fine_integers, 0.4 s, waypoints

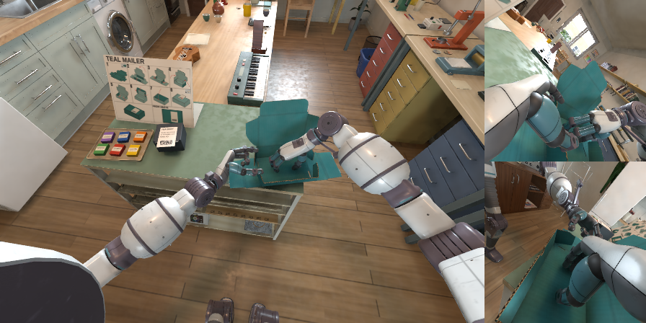R 605 -109 825, -1 5 -100, -22 97 5, 55, tips 21 21 153, 30 95 155, 6 96 155. L 582 17 883, 26 -96 -11, -96 -26 4, 56, tips 22 -5 153, 22 -110 154, 8 -54 93. Base. Head 8 55. Camera 138 10 1504, 57 8 -82, 14 -99 0
60487,-10943,82502,3428,-31166,-837,5461,2139,2050,15296,2987,9522,15454,612,9581,15471,58160,1699,88346,15096,-11062,13026,5647,2157,-524,15347,2165,-10985,15439,848,-5437,9327,0,0,0,1413,9609

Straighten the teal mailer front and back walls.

60469,-10887,81881,3411,-31134,-1126,5543,1942,1959,15403,2984,9502,15451,615,9529,15436,58442,1133,88146,15104,-11053,13017,5622,2153,-557,15352,2166,-10989,15445,850,-5457,9270,30,-26,1,1396,9590
